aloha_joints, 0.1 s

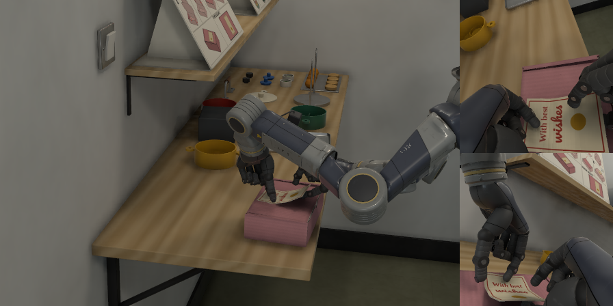R joints -49 37 -37 69 -57 -99 102, 444 176 92, 68 4 -73, 67 -43 60, 9, tips 15 29 124, 15 64 125, 6 43 74, -10 40 66, -21 39 59. L joints 40 60 -54 70 76 -99 -37, 506 210 80, -33 5 -94, -44 88 19, 23, tips 15 -20 124, 15 -72 125, 7 -43 74, -10 -40 66, -22 -39 60. Torso joints 510. Base. Camera 37 1744 799, 33 -87 -36, -93 -36 2
[0.695, 1.050, -0.950, 1.219, 1.335, -1.722, -0.640, 0.24, 0.015, -0.020, 0.124, 0.015, -0.072, 0.125, 0.007, -0.043, 0.074, -0.010, -0.040, 0.066, -0.022, -0.039, 0.060, -0.855, 0.650, -0.654, 1.209, -0.991, -1.736, 1.773, 0.10, 0.015, 0.029, 0.124, 0.015, 0.064, 0.125, 0.006, 0.043, 0.074, -0.010, 0.040, 0.066, -0.021, 0.039, 0.059, 0.510, 0.000, 0.000, 0.000]

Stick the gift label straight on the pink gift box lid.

[0.690, 1.047, -0.959, 1.209, 1.324, -1.719, -0.641, 0.30, 0.015, -0.019, 0.124, 0.013, -0.085, 0.126, 0.007, -0.043, 0.074, -0.010, -0.040, 0.066, -0.021, -0.039, 0.059, -0.844, 0.648, -0.664, 1.216, -0.993, -1.720, 1.742, 0.10, 0.015, 0.029, 0.124, 0.015, 0.064, 0.125, 0.006, 0.044, 0.074, -0.010, 0.040, 0.066, -0.022, 0.039, 0.060, 0.509, 0.000, 0.000, 0.000]
